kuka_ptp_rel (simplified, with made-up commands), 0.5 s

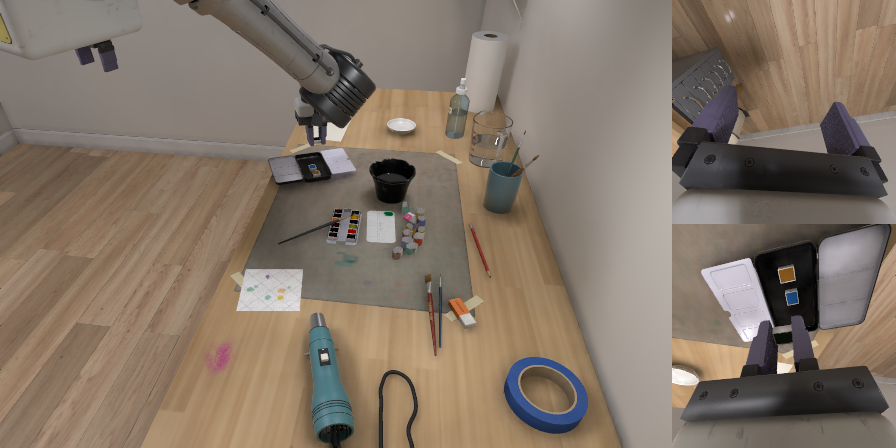R joints 40 24 -65 77 46 -80 -1, 512 -144 92, 0 0 -100, -74 67 0, 19. L joints -10 56 0 114 55 -94 20, 348 457 223, 0 0 -100, 0 100 0, 94. Torso joints 577. Base. Camera -358 -766 635, 67 43 -61, 54 -84 0

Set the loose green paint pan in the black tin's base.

R: PTP_REL {A1 0.33, A2 -6.70, A3 -1.08, A4 -11.06, A5 -1.93, A6 4.57, A7 -2.39}
R: GRIP(15.4)
